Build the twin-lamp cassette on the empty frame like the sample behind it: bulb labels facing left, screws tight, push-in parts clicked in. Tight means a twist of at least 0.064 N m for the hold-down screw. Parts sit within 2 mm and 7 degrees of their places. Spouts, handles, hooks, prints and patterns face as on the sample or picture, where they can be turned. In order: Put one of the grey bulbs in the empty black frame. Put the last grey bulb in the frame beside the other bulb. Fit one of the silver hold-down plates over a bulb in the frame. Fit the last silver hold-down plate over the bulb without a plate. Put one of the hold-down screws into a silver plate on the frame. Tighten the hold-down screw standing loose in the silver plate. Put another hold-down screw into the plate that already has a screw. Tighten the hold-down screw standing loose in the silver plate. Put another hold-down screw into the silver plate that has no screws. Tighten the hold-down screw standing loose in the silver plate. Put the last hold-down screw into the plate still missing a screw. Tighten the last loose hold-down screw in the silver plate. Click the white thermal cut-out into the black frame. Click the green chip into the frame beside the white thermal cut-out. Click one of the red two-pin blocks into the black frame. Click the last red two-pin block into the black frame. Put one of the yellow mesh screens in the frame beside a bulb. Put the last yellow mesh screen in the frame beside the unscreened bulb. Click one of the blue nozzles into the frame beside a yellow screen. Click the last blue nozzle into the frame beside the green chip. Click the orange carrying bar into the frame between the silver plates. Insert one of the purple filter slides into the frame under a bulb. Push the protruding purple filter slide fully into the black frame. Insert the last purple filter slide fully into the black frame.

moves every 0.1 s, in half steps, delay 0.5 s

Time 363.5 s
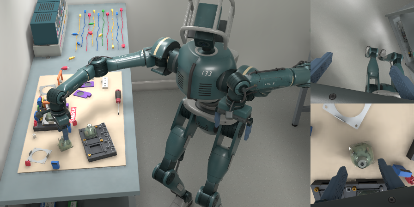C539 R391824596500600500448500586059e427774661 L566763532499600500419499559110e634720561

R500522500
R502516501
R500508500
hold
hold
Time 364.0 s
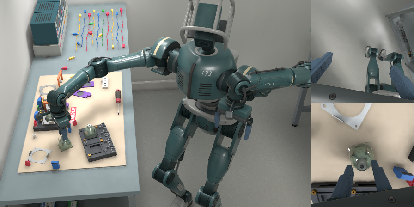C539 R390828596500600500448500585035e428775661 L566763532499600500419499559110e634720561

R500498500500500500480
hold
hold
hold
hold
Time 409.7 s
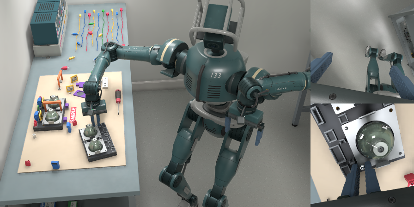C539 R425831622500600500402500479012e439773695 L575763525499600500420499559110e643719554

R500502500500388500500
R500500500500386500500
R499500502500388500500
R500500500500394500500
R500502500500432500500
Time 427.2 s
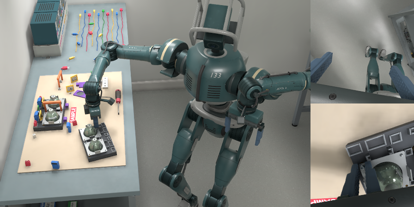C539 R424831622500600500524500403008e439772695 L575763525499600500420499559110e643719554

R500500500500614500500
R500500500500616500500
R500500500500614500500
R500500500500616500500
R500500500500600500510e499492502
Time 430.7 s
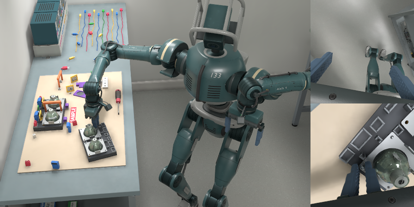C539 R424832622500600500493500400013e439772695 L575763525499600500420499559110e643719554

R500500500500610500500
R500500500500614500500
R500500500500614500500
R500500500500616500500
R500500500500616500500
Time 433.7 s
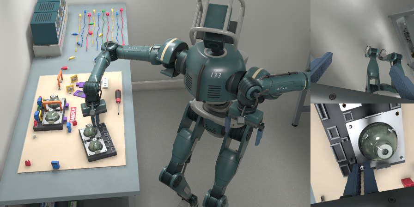C539 R424831622500600500408500462013e439773695 L575763525499600500420499559110e643719554

R500500500500386500500e499492502
R500500500500392500500
R500498500500430500500
R500500500
hold
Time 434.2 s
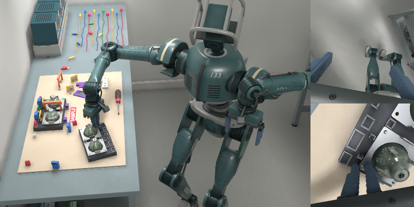C539 R424832622500600500473500404013e439773695 L575763525499600500420499559110e643719554

R500500500500500500500
R500500500
hold
hold
hold
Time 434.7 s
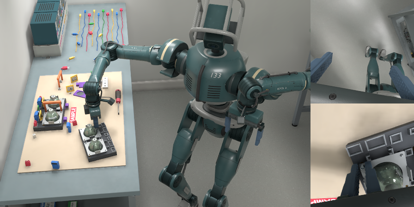C539 R424832622500600500524500403013e439772695 L575763525499600500420499559110e643719554

R500500500500500500487
hold
R500500500500508500500
R500500500500546500500
R500502500500586500500
R500502500500610500500
R500502500500614500500
R500502500500614500500
R500502500500614500500
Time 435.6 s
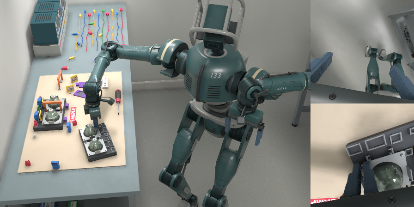C539 R424832622500600500512500401007e439772695 L575763525499600500420499559110e643719554

R500500500500616500500
R500500500500602500510
R500500500500524500506
R500502500500440500500e499490502
R498500499500394500500
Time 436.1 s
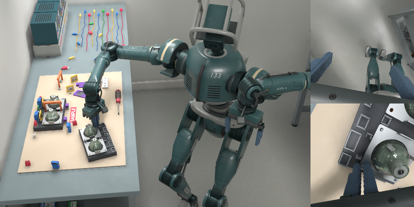C539 R424832622500600500423500436007e439773695 L575763525499600500420499559110e643719554

R500500500500386500500
R500500500500386500500
R500500500500384500500
R500500500500384500500
R500500500500392500487
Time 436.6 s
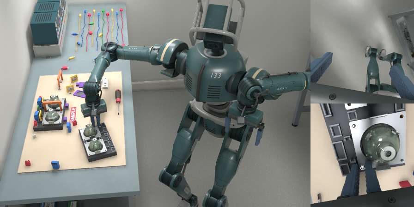C539 R424832622500600500423500437013e439772695 L575763525499600500420499559110e643719554

R500500500500432500500
R500500500500480500500
R500500500500540500500
R500500500500586500500
R500500500500610500500
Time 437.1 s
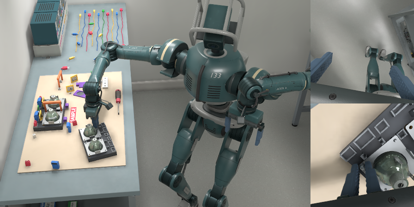C539 R424832622500600500503500400013e439772695 L575763525499600500420499559110e643719554

R500500500500616500500
R500500500500616500500
R500500500500616500500e499494497
R500500500500614500500
R500500500499600502510
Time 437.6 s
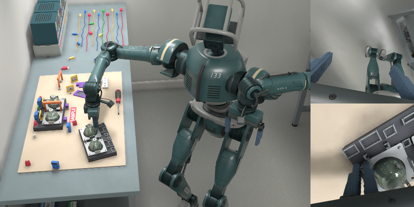C539 R424832622500600500484500401007e439773695 L575763525499600500420499559110e643719554

R500500500500524500505
R500500500500442500500
R500502500500394500500
R500500500500386500500
R500500500500384500500
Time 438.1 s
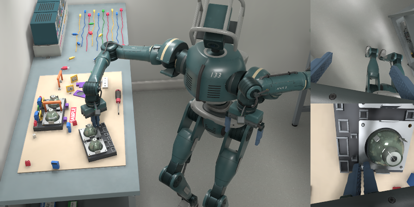C539 R424832622500600500408500462007e439772695 L575763525499600500420499559110e643718554

R500500500500384500500
R500500500500384500500
R500500500500392500488
R500500500500432500500
R500500500500480500500
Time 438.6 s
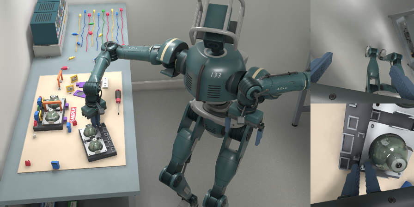C539 R424832622500600500445500416012e439773695 L575763525499600500420499559110e643718554

R500500500500540500500
R500500500500586500500e498492499
R500500500500610500500
R500500500500616500500
R500500500500614500500
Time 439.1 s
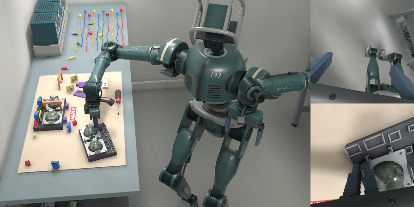C539 R424832622500600500522500402007e439773695 L575763525499600500420499559110e643718554

R500500500500616500500
R500500500500616500500
R500500500500600500510
R500500500500524500505
R500500500500442500500
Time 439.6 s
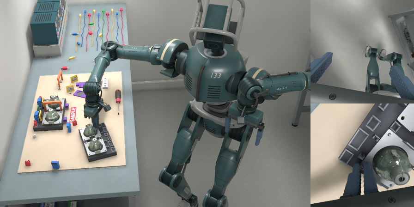C539 R424832622500600500446500416007e439772695 L575763525499600500420499559110e643719554

R500500500500396500500
R500500500500384500500
R500500500500384500500
R500500500500386500500e500496500
R500500500500384500500
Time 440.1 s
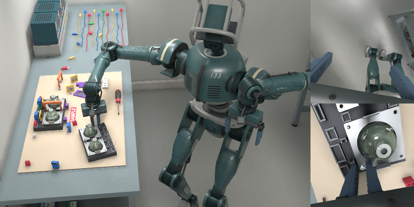C539 R424832622500600500411500454012e439773695 L575763525499600500420499559110e643719554

R500500500500392500488
R499500502500432500500
R499500502500480500500
R500500500500540500500
R500500500500586500500
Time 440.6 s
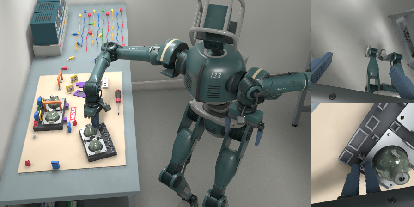C539 R424832622500600500483500401012e439773695 L575763525499600500420499559110e643718554

R500500500500610500500
R500500500500616500500e498494499
R500500500500614500500
R499500502500616500500
R499500502500616500500
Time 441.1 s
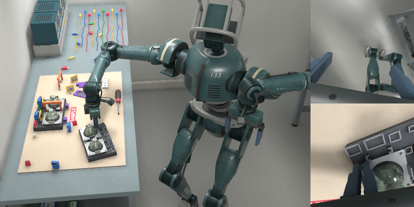C539 R424832622500600500494500400007e439773695 L575763525499600500420499559110e643718554

R499500502500602500510
R500500500500524500506
R500502500500440500500
R500500500500394500500
R500500500500386500500
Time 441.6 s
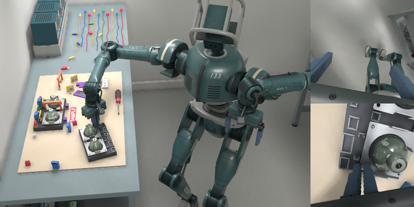C539 R424832622500600500417500445007e439773695 L575763525499600500420499559110e643719554

R500500500500384500500
R500500500500384500500
R500500500500384500500e499494497
R500500500500392500500
R500500500500430500500
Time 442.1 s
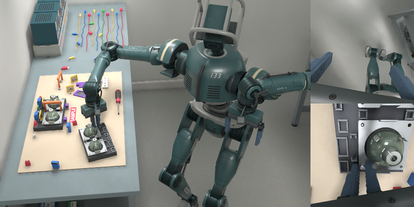C539 R424832622500600500429500429013e439773695 L574763525499600500420499559110e643719554

R500500500
hold
R500500500500500500500
R500500500
hold
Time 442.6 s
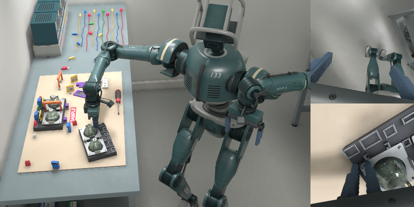C539 R424832622500600500522500402013e439772695 L575763525499600500420499559110e643719554

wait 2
R501500498500500500487
hold
R500500500500508500500
R500500500500546500500
R500500500500586500500
R500500500500610500500
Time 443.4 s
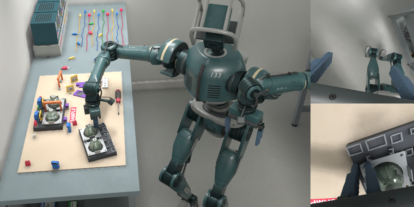C539 R424832622500600500524500403009e439772695 L575763525499600500420499559110e643719554

R500500500500614500500
R500500500500616500500
R500500500500614500500
R500500500500614500500
R500500500500600500510e498492499
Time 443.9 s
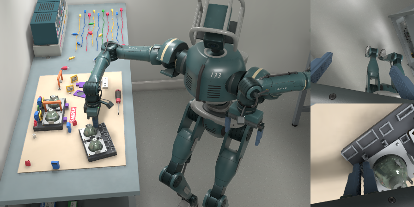C539 R424832622500600500474500403007e439773695 L575763525499600500420499559110e643719554

R500500500500526500506
R500500500500442500500
R500500500500394500500
R500500500500384500500
R500500500500386500500
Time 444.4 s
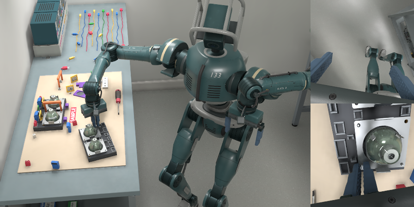C539 R424832622500600500405500469011e439773695 L575763525499600500420499559110e643719554

R500500500500384500500
R500500500500386500500
R500500500500394500487
R500500500500430500500
R500500500500480500500
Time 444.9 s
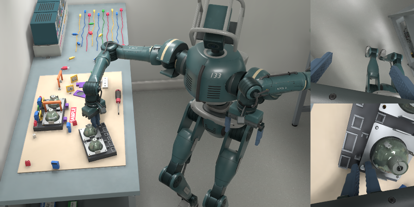C539 R424832622500600500463500407013e439772695 L575763525499600500420499559110e643719554

R500500500500540500500
R500500500500586500500
R500500500500610500500
R500500500500616500500e499496497
R500500500500616500500
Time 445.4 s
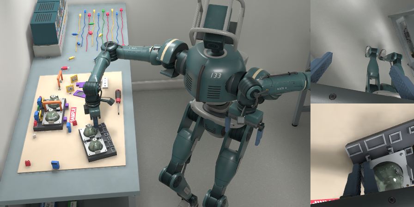C539 R424832622500600500522500402006e439773695 L575763525499600500420499559110e643719554

R500500500500616500500
R500500500500614500500
R500500500500600500510
R500500500500524500507
R500500500500442500500
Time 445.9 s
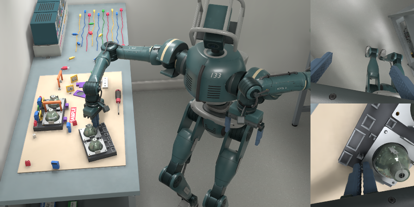C539 R424832622500600500430500429006e439772695 L575763525499600500420499559110e643719554

R500500500500394500500
R500500500500384500500
R500500500500386500500e499496497
R500500500500386500500
R500500500500384500500
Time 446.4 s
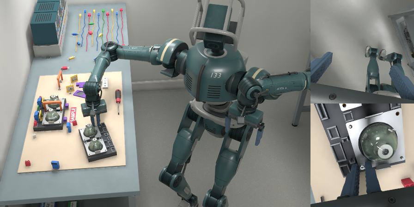C539 R424832622500600500411500454013e439773695 L575763525499600500420499559110e643719554

R500502500500392500487
R500500500500430500500
R500500500500480500500
R500500500500540500500
R500500500500588500500
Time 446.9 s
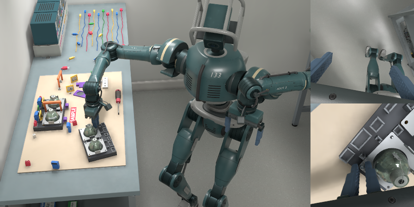C539 R424832622500600500493500400013e439773695 L575763525499600500420499559110e643718554

R500500500502612501500e498494499
R500500500502614501500
R500500500500614500500
R500500500500614500500
R500500500500616500500
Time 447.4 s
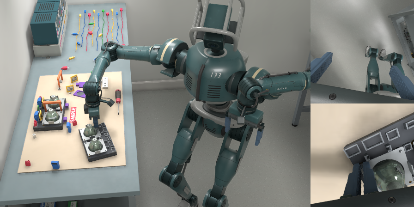C539 R424832622500600500494500400007e439773695 L575763525499600500420499559110e643718554

R500500500500602500510
R500500500500524500506
R499500502500442500500
R500500500500396500500
R500500500500386500500
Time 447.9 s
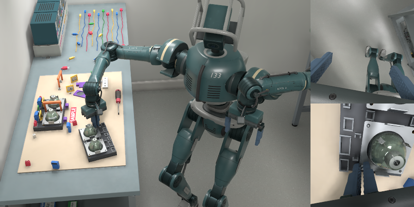C539 R424832622500600500408500462007e439773695 L575763525499600500420499559110e643719554

R500500500500384500500
R500500500500386500500e499490502
R500500500500384500500
R500498500500392500487
R500500500500432500500
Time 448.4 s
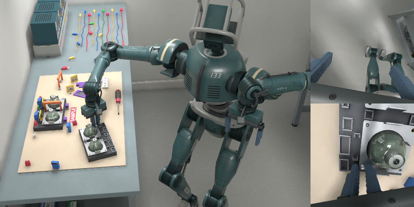C539 R424832622500600500445500416013e439773695 L575763525499600500420499559110e643719554

R500500500500480500500
R500500500500540500500
R500500500500586500500
R500500500500610500500
R500500500500616500500
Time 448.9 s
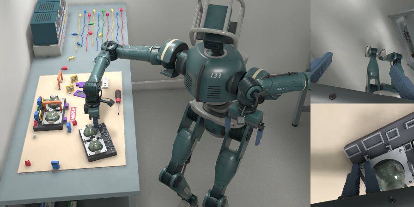C539 R424832622500600500522500402007e439772695 L575763525499600500420499559110e643719554

R500500500500616500500
R500500500500614500500
R500500500500616500500
R500500500500600500510
R500500500500524500506
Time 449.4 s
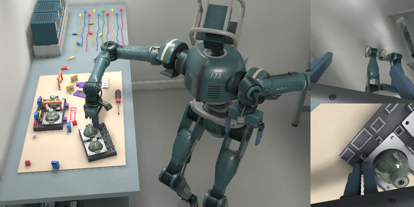C539 R424832622500600500455500411007e439773695 L575763525499600500420499559110e643719554

R500500500500442500500
R500500500500394500500e500494500
R500500500500384500500
R500500500500386500500
R500502500500386500500
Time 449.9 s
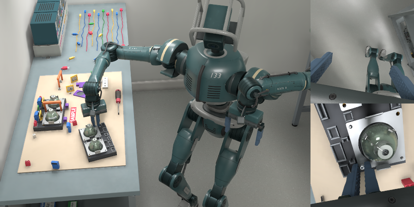C539 R424832622500600500407500462013e439773695 L575763525499600500420499559110e643719554

R500500500500386500500
R500500500500392500500
R500500500500430500500
hold
hold
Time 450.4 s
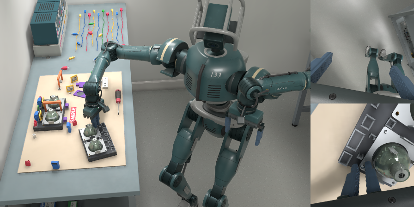C539 R424832622500600500483500401013e439773695 L575763525499600500420499559110e643718554

hold
hold
R499500502500500500487
hold
R500500500500508500500
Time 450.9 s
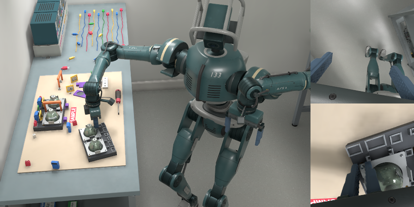C539 R424832622500600500524500403013e439773695 L575763525499600500420499559110e643718554

R500500500500546500500
R500500500500586500500
R500500500500610500500
R500500500500614500500e498492499
R500500500500614500500
R500500500500616500500
R500500500500616500500
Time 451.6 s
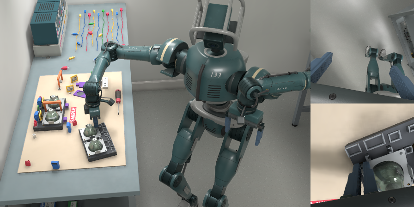C539 R424832622500600500503500400006e439773695 L575763525499600500420499559110e643718554

R500500500500462500500
hold
hold
hold
hold
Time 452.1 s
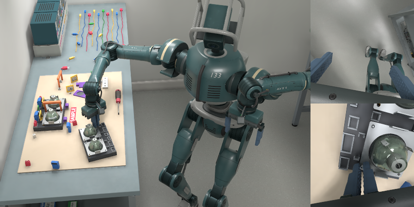C539 R424832622500600500417500444006e439772695 L575763525499600500420499559110e643719554

R500500500500516500500
R500500500500530500500
R500500500500526500500
hold
hold
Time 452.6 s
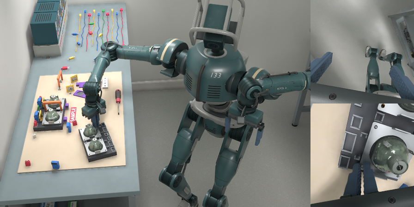C539 R424832622500600500435500424007e439772695 L575763525499600500420499559110e643719554

R500500500500500500510
R500500500500500500506
hold
hold
hold
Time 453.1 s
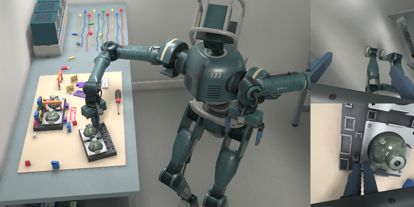C539 R424832622500600500425500434007e439773695 L575763525499600500420499559110e643719554

hold
R500486500
R499470502
R500454509500506500500
R499450522500514500508
R496464546500530500500
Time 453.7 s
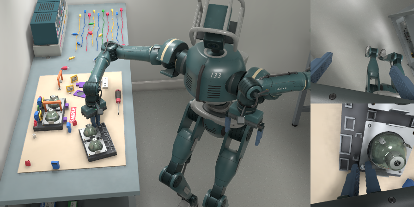C539 R424832622500600500425500434013e439773695 L575763525499600500420499559110e643719554

R496484571500544500500
R494496596500560500500
R492500616500572500500
R491502627500578500500
R492502630500580500500e574470594
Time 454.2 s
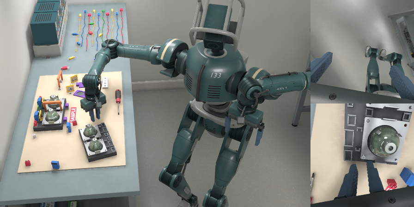C539 R424822629500600500416500446021e441770700 L575763525499600500420499559110e643719554

R492500630500582500500
R493500628501582498500
R491502631501582498500
R491506631500580500500
R491514631500580500500e576486545
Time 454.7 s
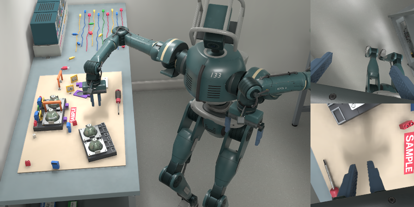C539 R422822656499600500400499502021e455762723 L575763525499600500420499559110e643719554

R491522631500582500500
R490534629500580500500
R491540622503576499500
R494540608503568499500e530498512
R495534586502554501500e520506509
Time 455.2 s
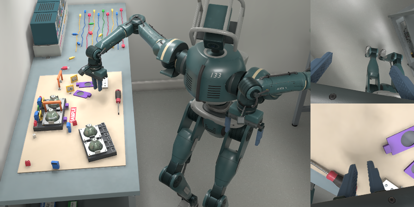C539 R420823693500600500432500573021e476756738 L575763525499600500420499559110e643719554

R496524559500536500500 L500500500
R496514537500522500500
R498508517502510501500
R499502506502504501500
R500500500
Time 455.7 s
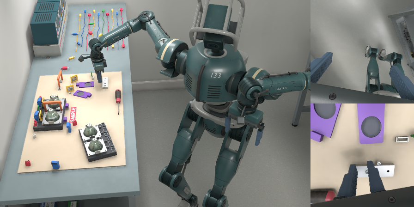C539 R419833720500600500485500599021e486755743 L575763525499600500420499559110e643719554

hold
R501502498
R501508498
R500514500
R498518499
R500518500
